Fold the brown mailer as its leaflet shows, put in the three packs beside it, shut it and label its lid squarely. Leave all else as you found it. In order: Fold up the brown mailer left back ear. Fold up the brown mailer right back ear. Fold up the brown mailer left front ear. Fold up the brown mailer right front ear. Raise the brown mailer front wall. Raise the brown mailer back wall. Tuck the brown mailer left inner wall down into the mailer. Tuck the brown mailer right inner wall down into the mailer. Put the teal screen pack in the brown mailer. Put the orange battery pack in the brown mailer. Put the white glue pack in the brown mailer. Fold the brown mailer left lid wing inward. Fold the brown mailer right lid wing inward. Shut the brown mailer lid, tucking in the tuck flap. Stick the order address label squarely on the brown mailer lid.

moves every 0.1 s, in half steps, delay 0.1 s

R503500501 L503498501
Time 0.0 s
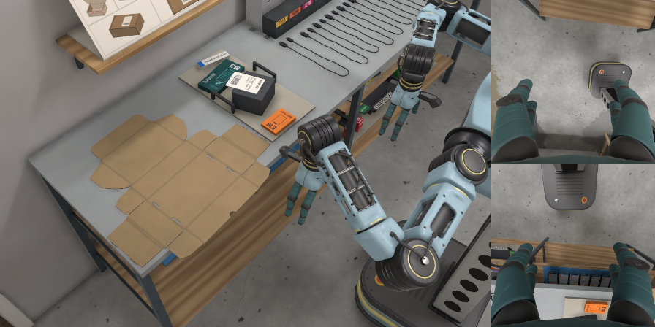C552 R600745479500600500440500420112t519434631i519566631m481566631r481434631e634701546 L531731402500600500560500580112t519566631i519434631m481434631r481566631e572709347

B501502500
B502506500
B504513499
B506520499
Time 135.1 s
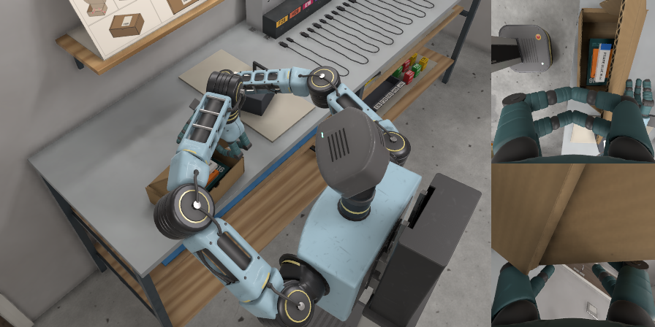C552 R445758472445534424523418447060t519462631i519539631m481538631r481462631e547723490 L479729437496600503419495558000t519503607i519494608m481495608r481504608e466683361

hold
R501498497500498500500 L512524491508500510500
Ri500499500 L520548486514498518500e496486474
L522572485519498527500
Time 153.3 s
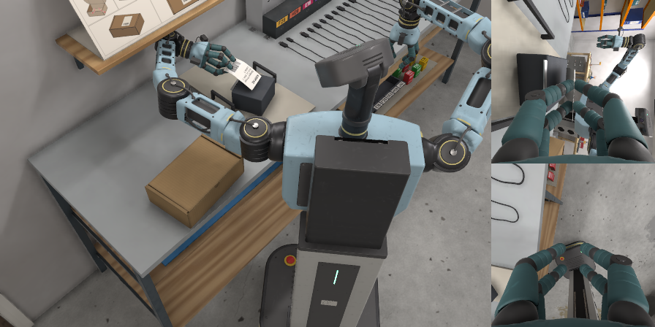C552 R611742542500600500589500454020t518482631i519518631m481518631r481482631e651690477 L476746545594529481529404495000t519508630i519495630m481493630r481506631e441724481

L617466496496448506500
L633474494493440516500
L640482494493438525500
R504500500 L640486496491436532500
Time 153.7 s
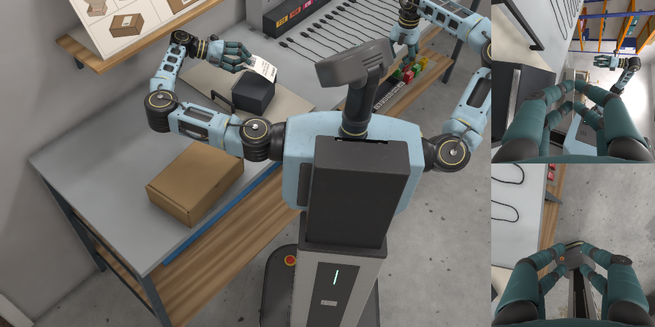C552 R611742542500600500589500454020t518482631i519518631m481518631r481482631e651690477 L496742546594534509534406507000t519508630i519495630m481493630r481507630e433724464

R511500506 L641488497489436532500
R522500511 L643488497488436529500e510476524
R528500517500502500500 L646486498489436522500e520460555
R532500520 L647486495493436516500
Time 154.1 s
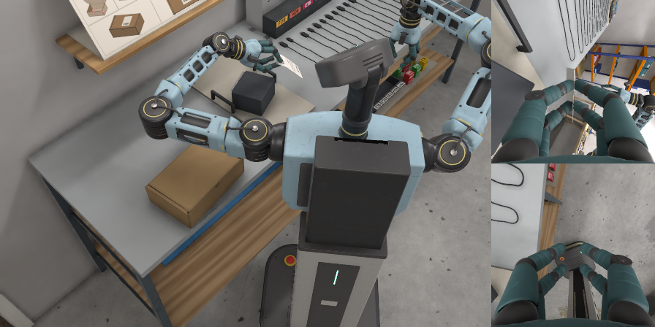C552 R612742543500600500589500454020t518482631i519518631m481518631r481482631e651690478 L516742546579551534545414526000t519508630i519495630m481494630r481507630e433723463

R532500520 L647488495499436507500
R531498518502502499500 L646490493503436501500
R527500515 L647492491511434496500
R522500511 L648492488516434491500e657424640
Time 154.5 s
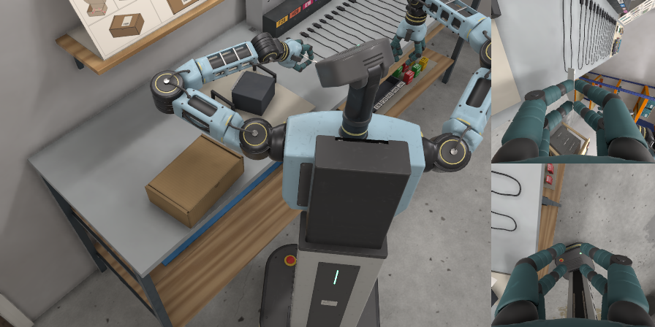C552 R617742547500600499588500453020t518482631i519518631m481518631r481482631e651691478 L540741547557559558538419545000t519508630i519495630m481494630r481507630e441712479

R513500506 L650492487520432492500e700432633
L649490486522432491500e736442610
L650492483522432496500e761462577
L645494481519434499500
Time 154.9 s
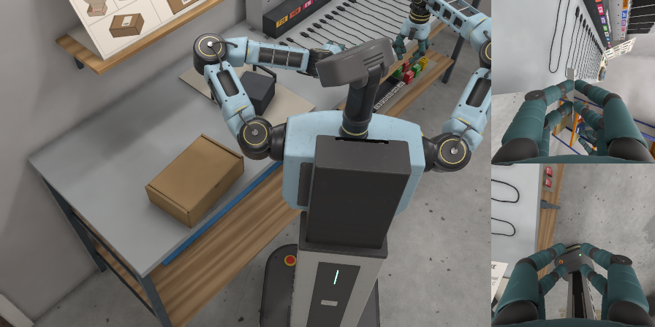C552 R620742549500600500588500453020t518482631i519518631m481518631r481482631e651692479 L564740546531551580516414549000t519508630i519495630m481494630r481507630e472700502

L619496480513446501500
L586498483507460501500
L547498488504478500500
L519498493502490499500
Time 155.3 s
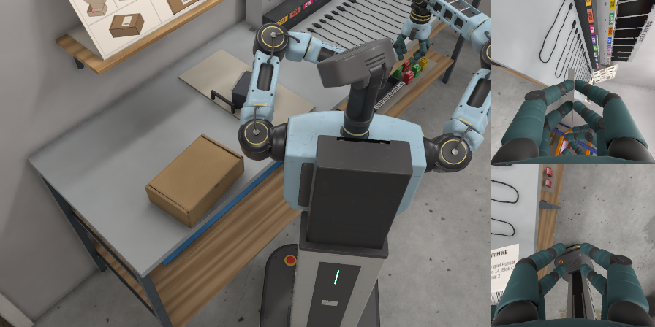C552 R621742549500600500588500453020t518482631i519518631m481518631r481482631e651692479 L585739544501544590501410544000t519508630i519495630m481494630r481507630e510698505

hold
hold
hold
hold
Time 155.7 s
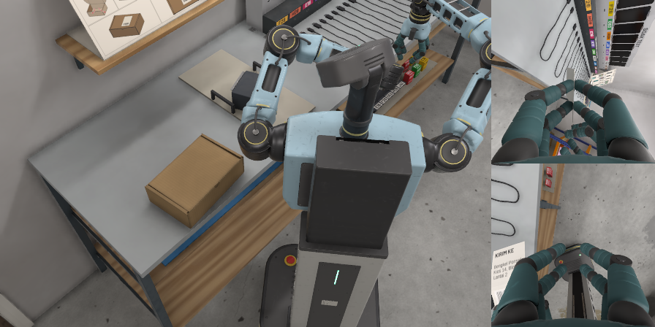C552 R620742549500600500588500453020t518482631i519518631m481518631r481482631e651692479 L588739543498543590499410543000t519508630i519495630m481494630r481507630e515699505

L497500499
R497498497 L496500500
R495498498 L494500500
L493500499
L495500498
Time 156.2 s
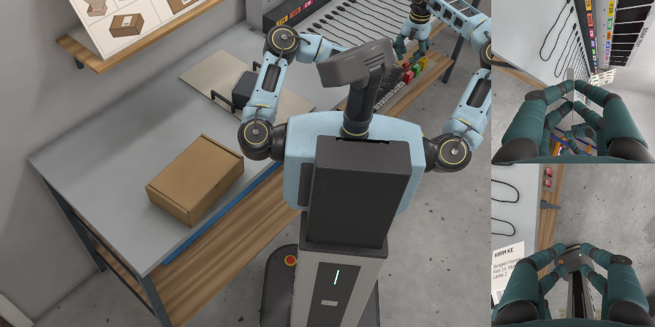C552 R620742549500600500588500453020t518482631i519518631m481518631r481482631e651692479 L587739543498543590499410543000t519508630i519495630m481494630r481507630e515699505

hold
R497498499
hold
B500500501
B498501506
B495502515
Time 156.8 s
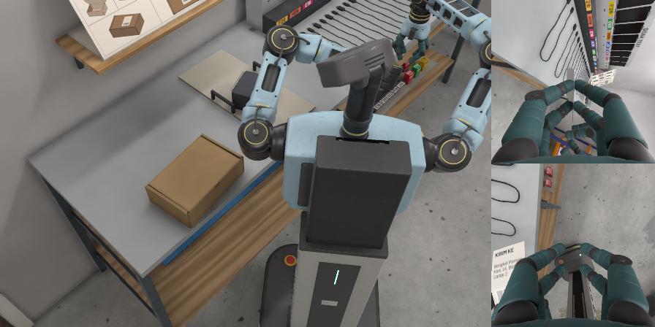C552 R620742549500600500588500453020t518482631i519518631m481518631r481482631e651692479 L587739543497543590499410543000t519508630i519495630m481494630r481507630e514699504

B491503525
R496496495500500500500 B488503534
B485504543
R499498496 B482505551
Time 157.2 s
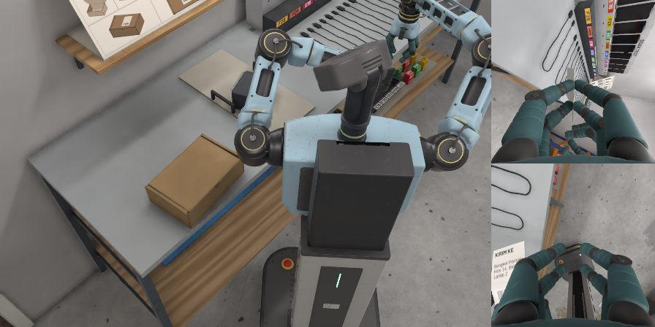C552 R608742550500600500592500460020t518482631i519518631m481518631r481482631e643692483 L575739542490543590495410543000t519508630i519495630m481494630r481507630e504699496

B479506558
B477507564
B476507570
B474507575
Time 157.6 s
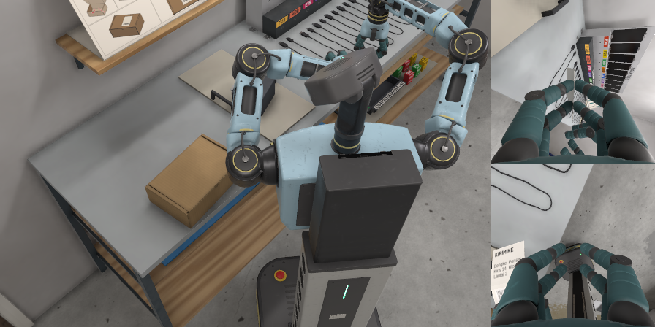C552 R585742549500600500596500474020t518482631i519518631m481518631r481482631e631692488 L555739536477543587489410542000t519508630i519495630m481494630r481507630e492699482

B472507580
B470508583
B470508585
B470508586
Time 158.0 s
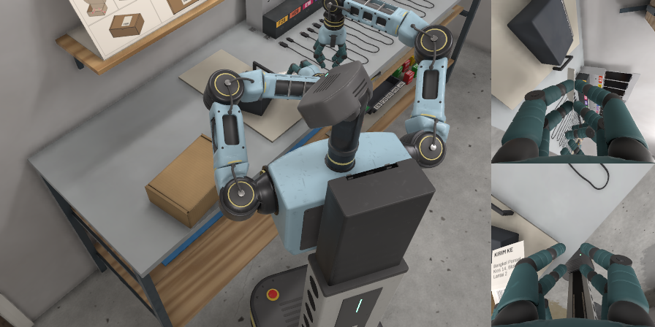C552 R551742541500600500600500496020t518482631i519518631m481518631r481482631e610692492 L524740522458543580480410538000t519508630i519495630m481494630r481507630e476699455

B470507586
B470508584
B471508582
B472507579
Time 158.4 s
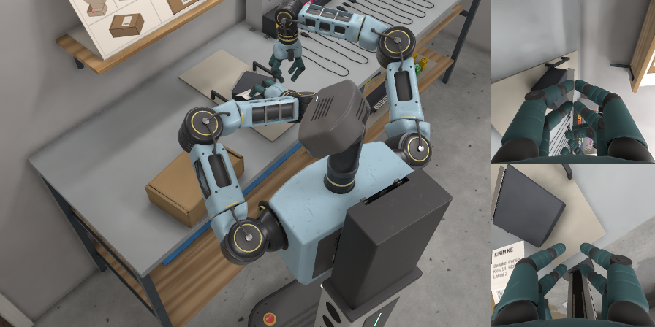C552 R517742524500600500598500521020t518482631i519518631m481518631r481482631e587692491 L496740499440543567471410532000t519508630i519495630m481494630r481507630e466699422

B473507575
B475507570
B478506564
B480505557
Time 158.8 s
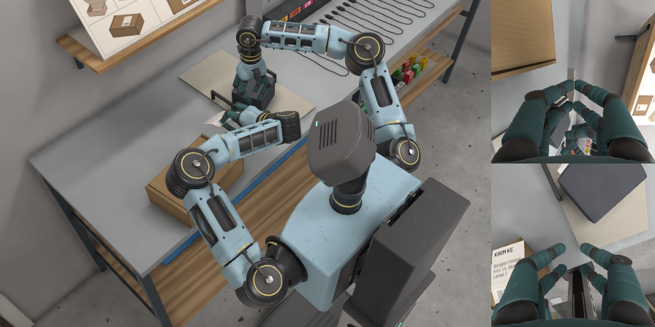C552 R490742500500600500590500544020t518482631i519518631m481518631r481482631e563692483 L475739470426543551464410524000t519508630i519495630m481494630r481507630e464699386

B483505550
B486505542
B489504533
B491503524
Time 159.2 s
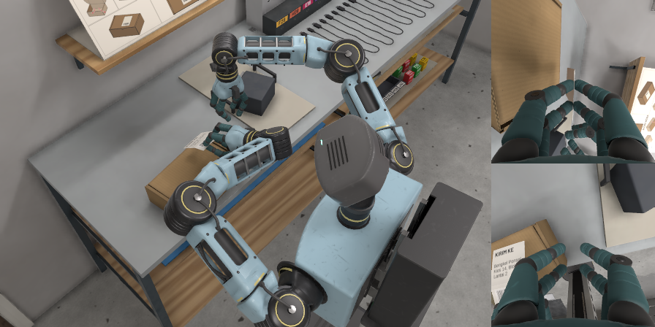C552 R476742483500600500583500556020t518482631i519518631m481518631r481482631e552692478 L466739451419543540461410519000t519508630i519495630m481494630r481507630e466699368

B495501515
Lt500498499i500505498m500505497
hold
hold
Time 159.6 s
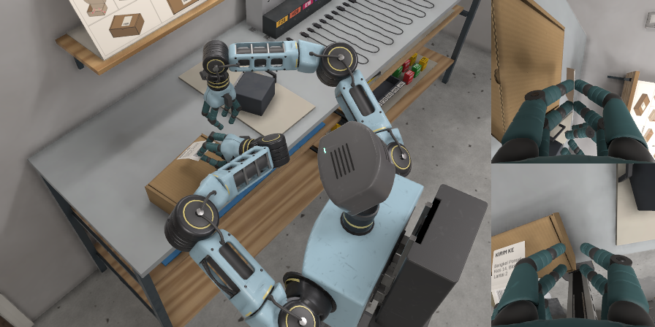C552 R473742479500600500581500559020t518482631i519518631m481518631r481482631e550692477 L464739447418543537461410518000t519508630i519495630m481494630r481507630e467699365

hold
hold
L499516492501498504500
L497536488503496507500
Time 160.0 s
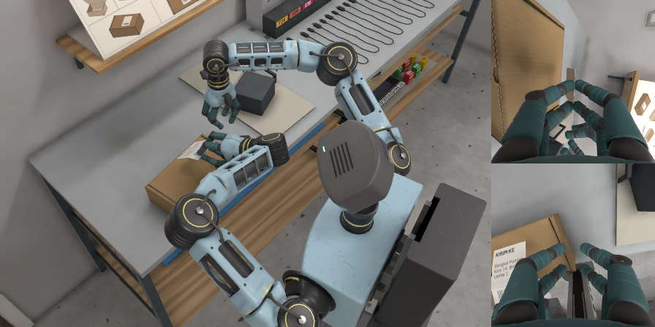C552 R473742479500600500581500559020t518482631i519518631m481518631r481482631e550692477 L464739447418543537461410518000t519508630i519495630m481494630r481507630e467699365

L496548489
R495500493 L497548493
R472504468500498500500 L500544496
R443510439500496500500 L505540496500500496500
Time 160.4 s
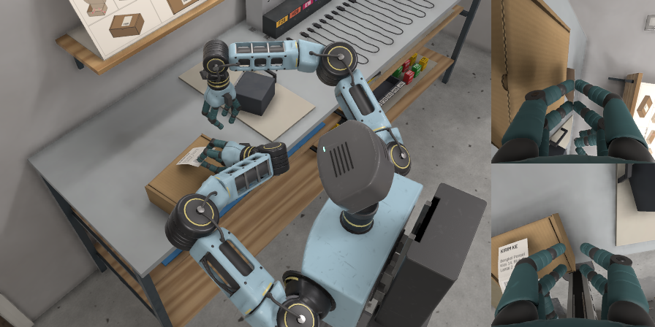C552 R473742479500600500581500559020t518482631i519518631m481518631r481482631e550692477 L463746446416540536463408516000t519508630i519495630m481494630r481507630e467702366

R424514416500494500500 L509538494496500489500
R414518409500494500500 L512536491493500481500
R416524409501494502500 L512534493489500472500
R424536416501494502500 L510532494487500467500
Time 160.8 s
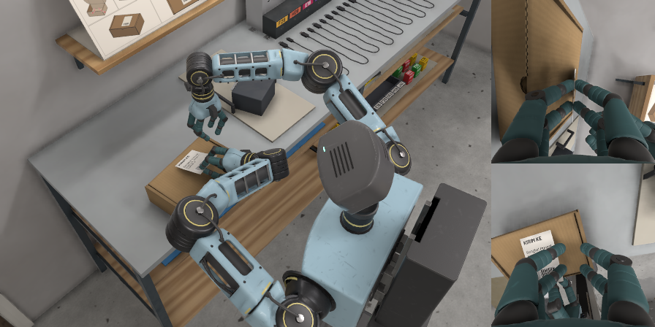C552 R462744467501600500579500561020t518482631i519518631m481518631r481482631e538694469 L464753445418545535459411518000t519508630i519495630m481494630r481507630e466705367

R445564438 L507522495490500474500
R468588463
R488586486
R499562496e495518504
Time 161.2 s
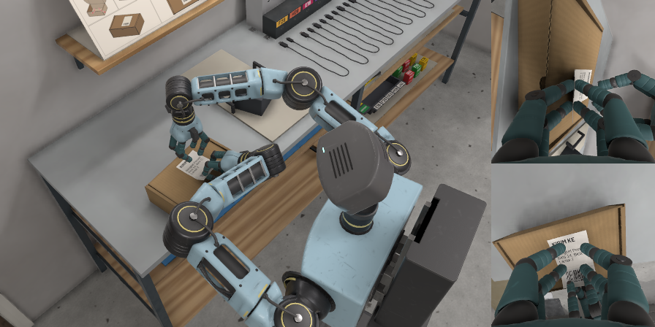C552 R450756456501600500578499563020t518482631i519518631m481518631r481482631e527701462 L466758444426559532445419523000t519508630i519495630m481494630r481507630e464708366

R504532499e499508503
hold
R502516499
hold
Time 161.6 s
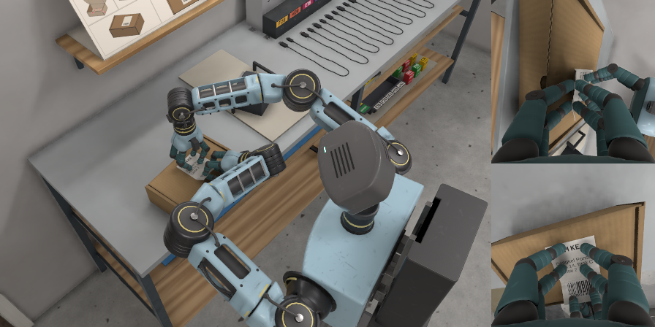C552 R450760456499600500578500563020t519482631i519518631m481518631r481482631e527701462 L466758444426559532446419523000t519509630i519495630m481493630r481506630e464708366

hold
Rt500500501 L500500500
hold
hold
hold
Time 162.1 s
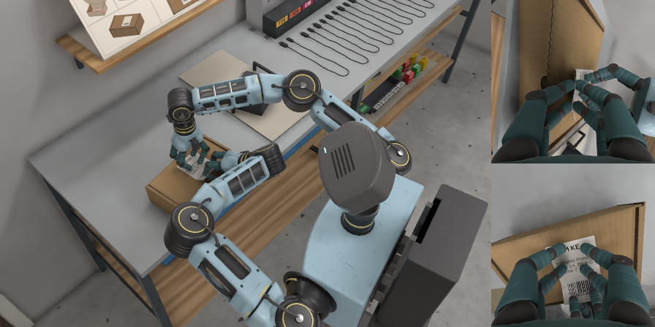C552 R450760455499600501578500563020t519482631i519518631m481518631r481482631e527701462 L466759444426559532446419523000t519509630i519495630m481493630r481506630e464708366

Ri500500501 Lt500497499i500504498m500505498r500497499
Rr500499500 Lt500499500i500502500m500502500r500499500
Rt500499501 Lt500501500i500499500m500499500r500501500
Lt500503500i500497500m500497500r500503500
Lt500505500i500495500m500495500r500505500
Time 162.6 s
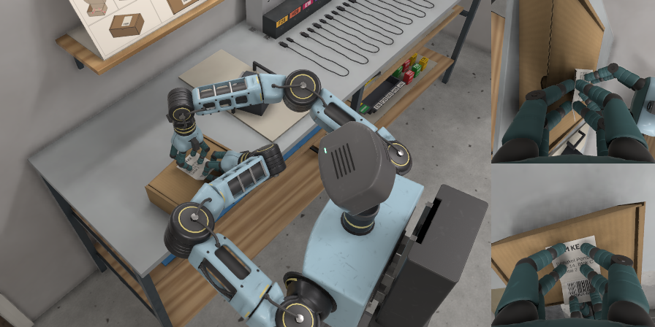C552 R450760455499600501578500563020t519482631i519518631m481518631r481482631e527701462 L466758444426559532446419523000t519510631i519494631m481492630r481507631e464708366

Lr500505500
Lt500502500i500497500m500497500
Ri500500501
Lm500499500
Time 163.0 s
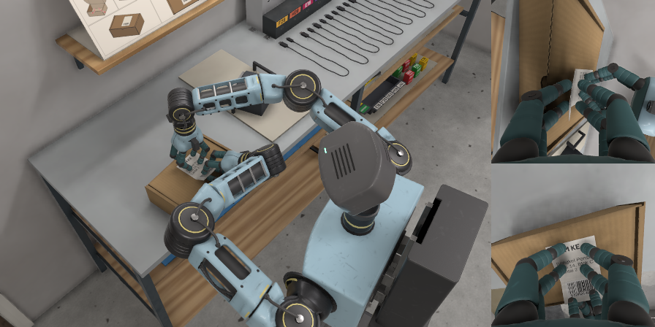C552 R450760455499600501578500563020t519483631i519518631m481518631r481482631e527701462 L466758444426559532446419523007t519514631i519490631m481487631r481512631e464708366

Rt500498501 L500498500498500494500m500499499
L502496499495500487500
L504496499492500480500
L507496497490500474500
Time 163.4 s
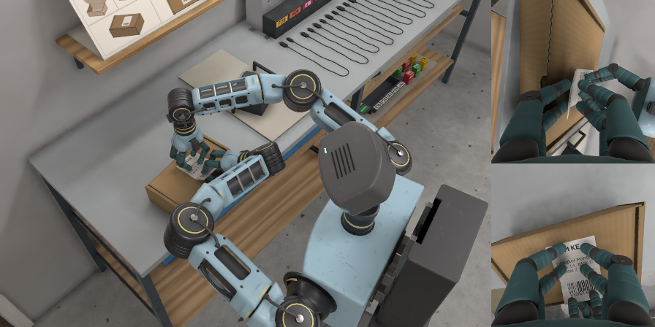C552 R450760455499600501578500563019t519483631i519518631m481518631r481482631e527701462 L466758444427561531443421524008t519514631i519490631m481486631r481512631e464708366

L509496496489502472500
L509498496489502472500
L513496495489502472500m500502498
L515496494489502472500m500502498
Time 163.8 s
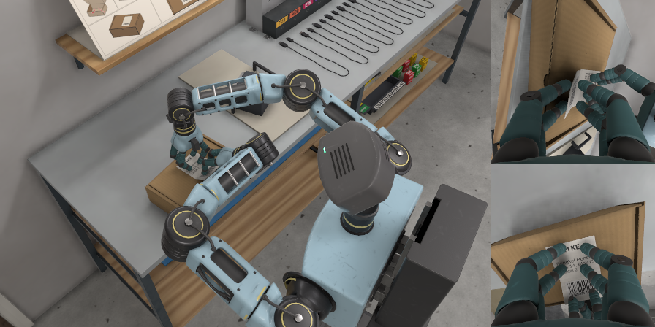C552 R450760455499600501578500563019t519483631i519518631m481518631r481482631e527701462 L467759444439575526431434529008t519514631i519490631m481486631r481513631e462710364

Rt500497502m500499500 L520494492489502472500m500502498
L526490490489502472500
L539486484490502474500i500499500r500501500
Ri500500501 L542488481488500477500i500496500m500498501r500502500
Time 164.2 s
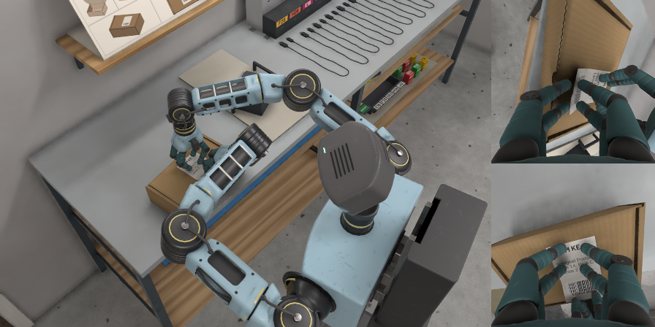C552 R450760455499600501578501563019t518483631i519518631m481518631r481482631e527701462 L471757442452585521422448533008t519514631i519490631m481488629r481513631e461711363

L535490484491500482500t500501500
Rt500496501m500501500 Lm500498502
L506498498499500496500m500498501
hold
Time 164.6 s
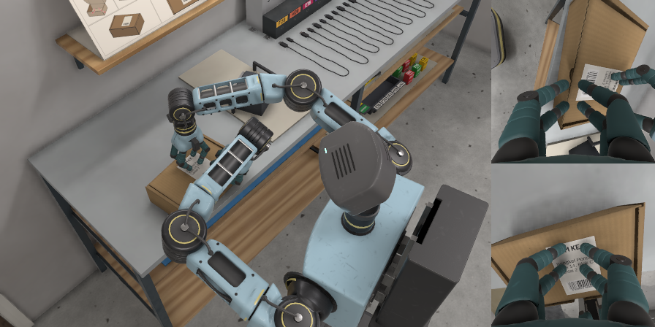C552 R451760455498600501578501563019t518483631i519518631m481518631r481482631e527701462 L476756440460590517417457536012t519515631i519486631m481486630r481514631e462711364

Li500499500
Ri500501501
hold
L498502501
Rt501496501i500502501 L497502503
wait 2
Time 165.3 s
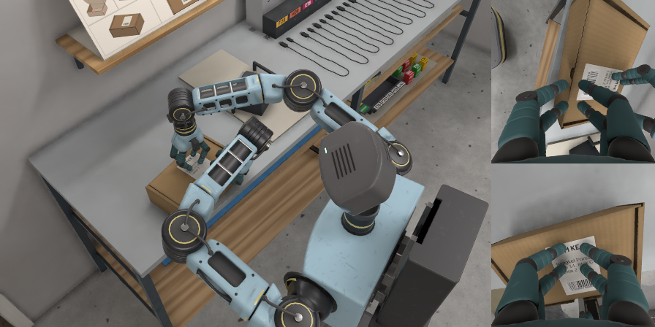C552 R451760455499600501578500563019t518482631i519517631m481518631r481482631e527701462 L476756440460590517417457536013t519515631i519485631m481485631r481514631e462711364

hold
R500496500 L471486460499506496500
R507480495499506498500i500502501 L445470421494512491500
R536474473499538498500 L424458390494518490500
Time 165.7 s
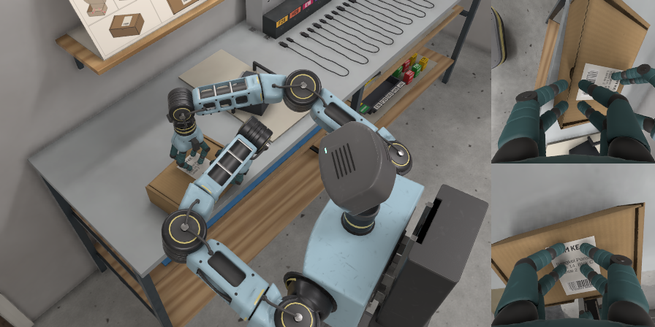C552 R451760456499600500578500563021t519480631i519518631m481518631r481482631e527701462 L474755438461591517417458537014t519515631i519485631m481485631r481514631e458710358

R569476447499570498500t500501500i500501500 L419452379493520488500t500507500i500493500m500493500r500507500
R577494445499584498500t499503499i500500499 L423450378493520488500t500518500i500482500m500482500r500519500
R556514462499576498500i500499499 L424452380491520488500
R528530484499550498500 L418456382491520488500r500512500
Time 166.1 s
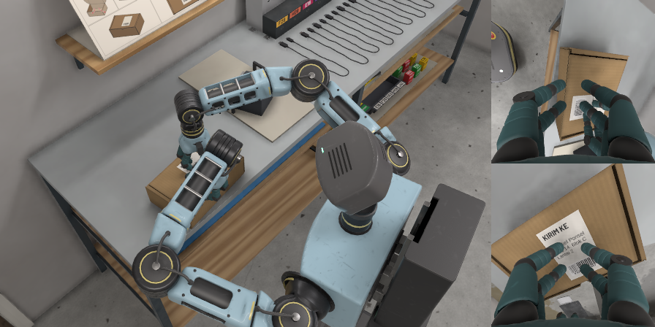C552 R460757448499600501595500531022t519481631i519519631m481518631r481482631e535693466 L460747418470594518420465548035t519527631i519475631m481475631r481525631e449710335

R509534494t500501500 L418458386491518488500i500495500m500495500
R504524499 L430464401492516490500
L449470421493512494500
R504516500 L471482454
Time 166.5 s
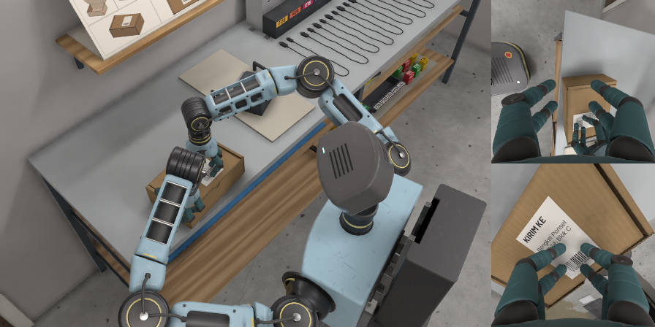C552 R461760447499600501599501515020t519482630i519518631m481518631r481482631e535693467 L447740399478596517423472558049t519533631i519467631m481467631r481533631e449712317

L486492480497504499500
hold
Rr500500501
Rm500499500
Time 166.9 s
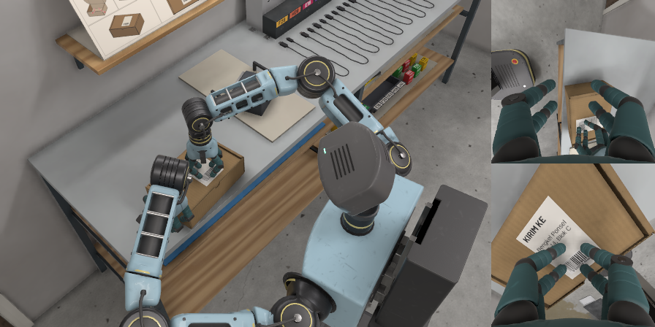C552 R461760447499600501599501515019t519482630i519518631m481518631r481482631e535694466 L444739395480596517425474560049t519533631i519467631m481467631r481533631e449712315

hold
Rt500499502i500500501
L503498503
hold
Rt499498501
Rm500501500
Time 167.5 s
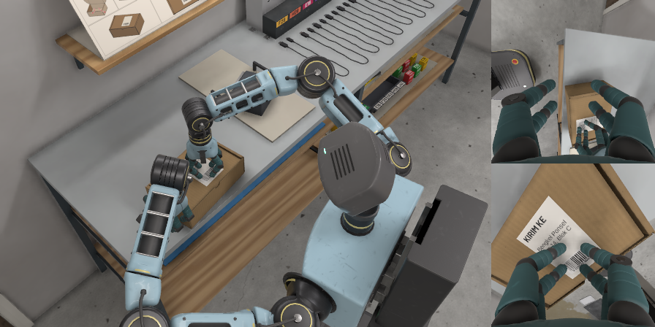C552 R461760447499600501599501515019t519483631i519518631m481517631r481482631e535694466 L445739395480596517425474560049t519533631i519467631m481467631r481533631e449712315

Rr500499500
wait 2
R504516500501500504500
R506516500505498507500t499498501e509490501
R506516500505498507500i500501500
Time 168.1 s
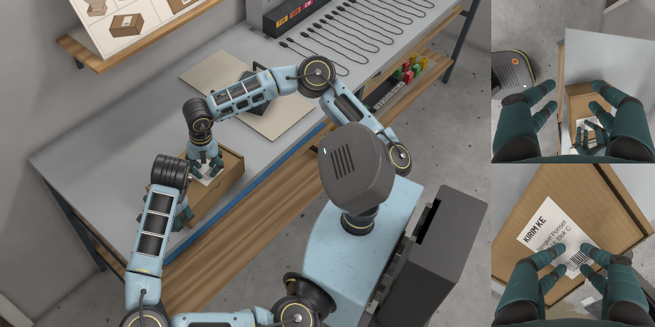C552 R462760447496600503599503515019t518482631i519517631m481518631r481482631e536692467 L445739395480596517425474560049t519533631i519467631m481467631r481533631e449712315

hold
Rm500501501
hold
Rt501500500
R503508501i500503501m500502502r500501501
R504466505498500494500r500502501
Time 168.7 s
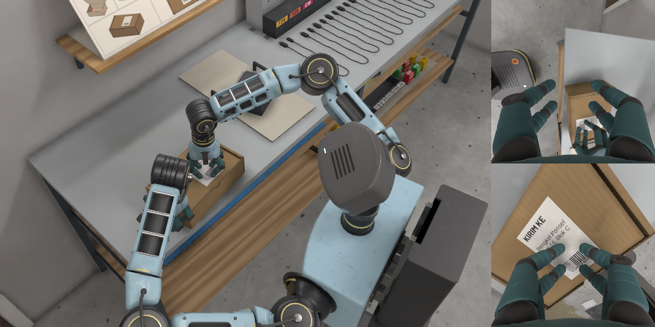C552 R462760447495600503599504515019t518481632i519517631m481517630r481481631e537691467 L445739396480596517425474560049t519533631i519467631m481467631r481533631e449712315

R510422515494500491500t500494500i500510501m500509502r500495501
R533396540494500491500t500485500i500516500m500517501r500485500
R561404566t500487499m500514499r500486499
R583428590i500508499m500508499
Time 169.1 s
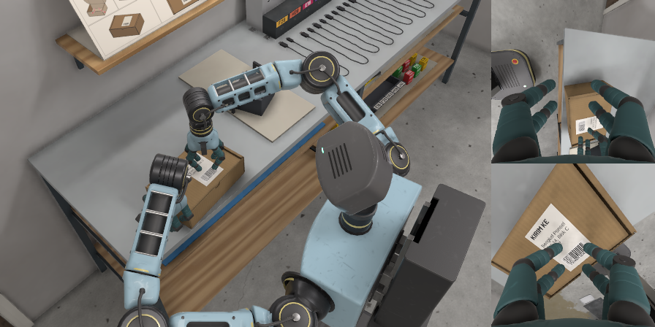C552 R463751450499600501599501515035t519474632i519525632m481525632r481476632e539689467 L444739396480597517425474560049t519533631i519467631m481467631r481533631e449712315

R593444603m500503499e591488550
R597452608e594494546
R595456604e592500541
R582462588e575504530
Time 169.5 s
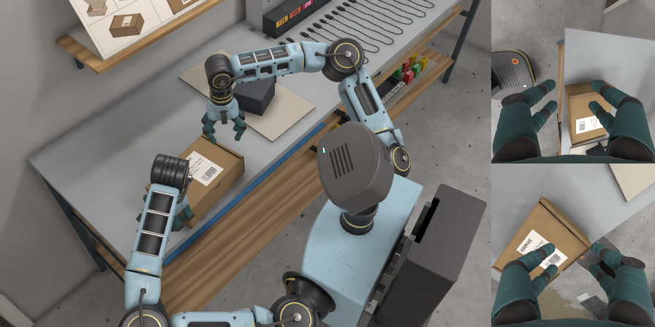C552 R478740466499600500599501515050t519467631i519533631m481533631r481467631e555687475 L445739396480597517425474560049t519533631i519467631m481467631r481533631e449712315

R564470569
R538482541
R518492519
hold
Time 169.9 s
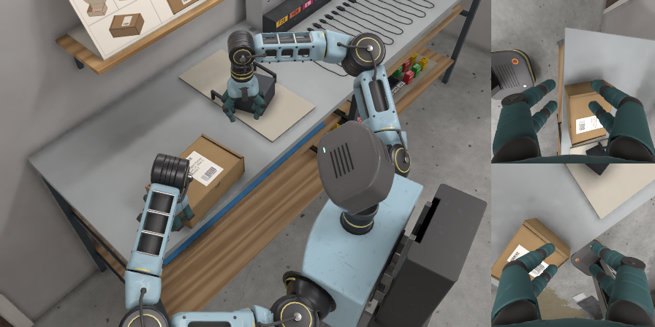C552 R490734479499600500599501515050t519467631i519533631m481533631r481467631e567688480 L445739396480597517425474560049t519533631i519467631m481467631r481533631e449712315

hold
hold
hold
hold
R502500499
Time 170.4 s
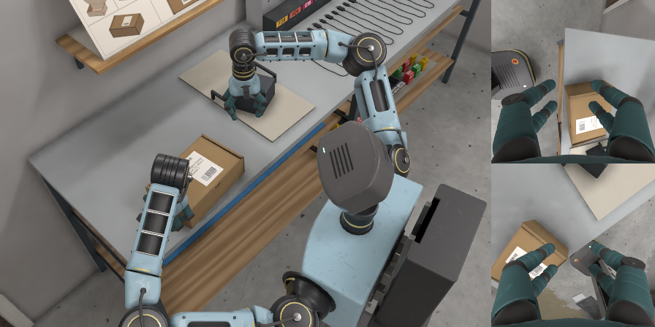C552 R490734479500600501599500515050t519467631i519533631m481533631r481467631e567688480 L445739396480597516425474560049t519533631i519467631m481467631r481533631e449712315

R503500501
hold
hold
hold
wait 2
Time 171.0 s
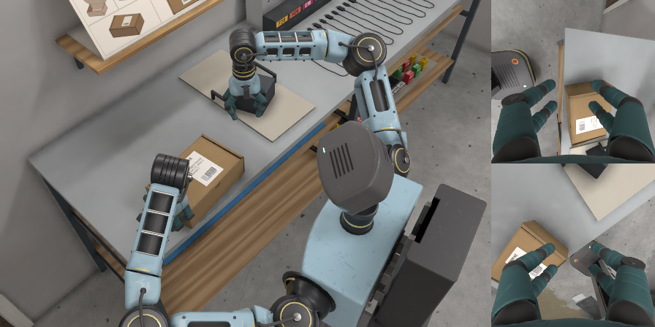C552 R490734480500600501599500515050t519467631i519533631m481533631r481467631e567688480 L445739396480597516425474560049t519533631i519467631m481467631r481533631e449712315

hold
hold
hold
hold
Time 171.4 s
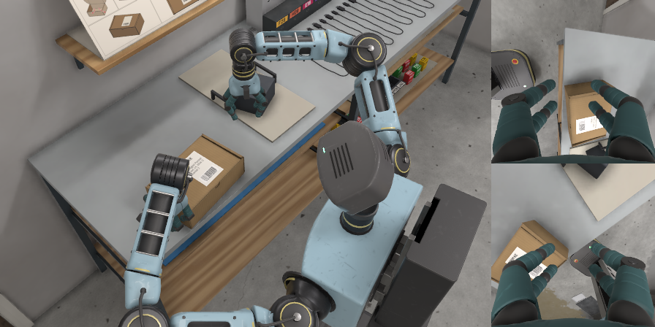C552 R490734480500600501599500515050t519467631i519533631m481533631r481467631e567688480 L445739396480597516425474560049t519533631i519467631m481467631r481533631e449712315

hold
hold
hold
hold
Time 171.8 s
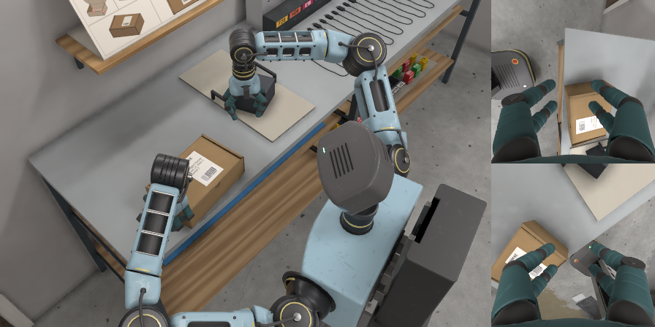C552 R490734480500600501599500515050t519467631i519533631m481533631r481467631e567688480 L445739396480597516425474560049t519533631i519467631m481467631r481533631e449712315

done
